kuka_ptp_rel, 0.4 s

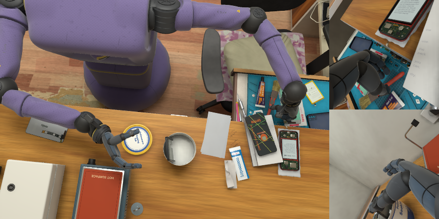R joints 105 5 -94 85 141 25 41, 608 210 283, -13 97 20, 99 14 0, 83, tips 17 -11 104, 26 92 107, 7 92 107. L joints -43 77 64 78 71 -80 52, 392 732 53, -9 -34 -94, -25 -90 35, 17, tips 6 -9 105, 26 -42 100, 7 -42 100. Torso joints 124. Camera 686 295 1111, -24 -1 -97, -10 100 1

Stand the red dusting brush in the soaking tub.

L: PTP_REL {A1 -0.56, A2 -0.74, A3 -4.29, A4 0.80, A5 0.49, A6 4.55, A7 1.17}
L: GRIP(12.2)
L: SET_index({index_x 0.0, index_y 7.1, index_z -2.7})
L: SET_middle({middle_x 0.0, middle_y 8.3, middle_z -3.4})
